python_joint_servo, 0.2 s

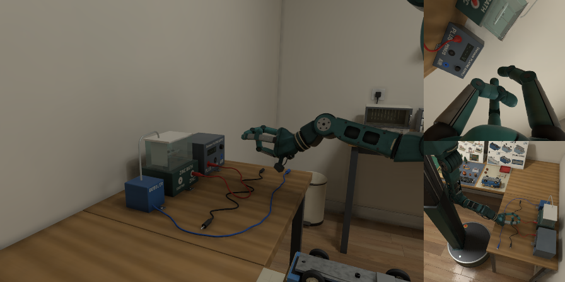R joints 30 -17 116 18 -48 -31, 484 -141 153, 99 -14 6, -5 13 99, 25, tips 0 30 106, 14 8 152, -14 8 152. Torso joints 703. Base. Camera 373 749 354, 24 -94 -23, -97 -25 -1
arm.servo_j([0.524, -0.292, 2.027, 0.316, -0.838, -0.535])
arm.gripper.move(0.025)
arm.move_thumb(0.000, 0.030, 0.106)
arm.move_index(0.014, 0.008, 0.152)
arm.move_middle(-0.014, 0.008, 0.152)
torso.move(0.703)
base.move(0.000, 0.000, 0.000)

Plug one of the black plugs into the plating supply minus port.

arm.servo_j([0.509, -0.275, 2.126, 0.001, -0.995, -0.651])
arm.move_thumb(0.000, 0.029, 0.106)
arm.move_index(0.014, 0.009, 0.152)
arm.move_middle(-0.014, 0.008, 0.153)
